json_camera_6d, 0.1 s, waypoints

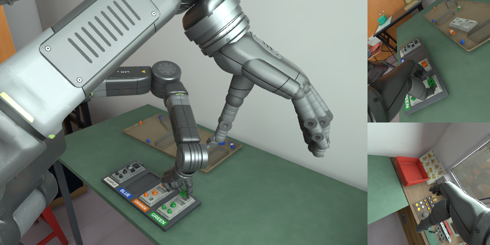R 106 18 379, 3 89 45, 99 4 -14, 96, tips 15 -12 123, 21 106 124, 4 106 125, -13 107 122, -28 104 102. L 0 221 929, 21 84 50, 70 23 -68, 12, tips 15 -29 124, 15 -66 125, 6 -45 63, -10 -43 56, -22 -42 51. Base. Camera 661, -3 -89 -45
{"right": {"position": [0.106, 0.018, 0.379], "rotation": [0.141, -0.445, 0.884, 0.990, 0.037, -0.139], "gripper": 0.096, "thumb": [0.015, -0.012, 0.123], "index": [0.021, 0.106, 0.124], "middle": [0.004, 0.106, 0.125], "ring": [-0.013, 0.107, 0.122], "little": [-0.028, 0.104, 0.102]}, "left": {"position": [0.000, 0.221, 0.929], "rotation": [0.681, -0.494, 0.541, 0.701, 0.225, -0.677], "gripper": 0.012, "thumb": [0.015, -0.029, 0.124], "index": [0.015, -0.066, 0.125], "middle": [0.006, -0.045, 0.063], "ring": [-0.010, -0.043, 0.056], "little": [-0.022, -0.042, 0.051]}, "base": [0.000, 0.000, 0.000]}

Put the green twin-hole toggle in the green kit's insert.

{"right": {"position": [0.106, 0.018, 0.379], "rotation": [0.143, -0.448, 0.883, 0.989, 0.037, -0.142], "gripper": 0.096, "thumb": [0.015, -0.012, 0.123], "index": [0.021, 0.106, 0.124], "middle": [0.004, 0.106, 0.125], "ring": [-0.013, 0.107, 0.122], "little": [-0.028, 0.104, 0.102]}, "left": {"position": [0.002, 0.224, 0.930], "rotation": [0.695, -0.478, 0.537, 0.690, 0.233, -0.685], "gripper": 0.000, "thumb": [0.016, -0.039, 0.121], "index": [0.016, -0.056, 0.123], "middle": [0.006, -0.045, 0.063], "ring": [-0.010, -0.043, 0.056], "little": [-0.021, -0.042, 0.050]}, "base": [0.001, 0.000, -0.001]}
